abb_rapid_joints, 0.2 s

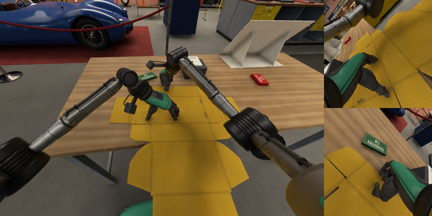R joints 68 17 -40 72 33 -82 22, 671 -112 783, -16 -2 -99, 98 15 -16, 15, tips 18 29 107, 16 74 110, 6 44 74, -10 40 66, -21 40 59. L joints 65 20 -56 95 76 -77 -37, 471 -67 795, 1 -4 -100, 11 99 -3, 96, tips 15 13 123, 21 -106 124, 5 -105 126, -13 -107 122, -28 -104 102. Torso joints 157. Base. Head -9 35. Camera 187 -11 1192, 64 -12 -76, -15 -99 4
T_ROB_R: MoveAbsJ [67.5,16.9,-40.3,71.7,32.9,-81.8,21.8], vmax, fine, tool0;
T_ROB_R: g_MoveTo 14.6;
T_ROB_R: Set_thumb [17.6,29.2,106.6];
T_ROB_R: Set_index [16.1,73.5,110.0];
T_ROB_R: Set_middle [6.3,44.0,73.8];
T_ROB_R: Set_ring [-9.7,40.2,66.2];
T_ROB_R: Set_little [-21.5,39.5,59.4];
T_ROB_L: MoveAbsJ [65.0,19.8,-55.9,95.3,76.5,-76.6,-37.1], vmax, fine, tool0;
T_ROB_L: g_MoveTo 96.0;
T_ROB_L: Set_thumb [15.4,13.0,122.8];
T_ROB_L: Set_index [21.1,-105.7,124.2];
T_ROB_L: Set_middle [5.0,-104.6,125.8];
T_ROB_L: Set_ring [-12.5,-106.9,121.6];
T_ROB_L: Set_little [-28.1,-104.4,102.2];
Set_torso [156.6];
Set_base [0.0,0.0,0.0];
Set_head [-8.6,35.5];

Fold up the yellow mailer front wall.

T_ROB_R: MoveAbsJ [70.1,15.4,-40.3,68.2,34.8,-85.6,20.3], vmax, fine, tool0;
T_ROB_R: g_MoveTo 0.9;
T_ROB_R: Set_thumb [18.2,28.8,106.3];
T_ROB_R: Set_index [17.6,62.7,108.0];
T_ROB_R: Set_middle [6.3,44.4,73.1];
T_ROB_R: Set_ring [-9.7,40.6,66.1];
T_ROB_R: Set_little [-21.3,39.8,58.7];
T_ROB_L: MoveAbsJ [65.7,18.8,-57.8,93.5,74.8,-77.8,-36.4], vmax, fine, tool0;
T_ROB_L: Set_thumb [15.1,12.0,123.1];
T_ROB_L: Set_middle [1.9,-110.2,126.9];
Set_torso [155.4];
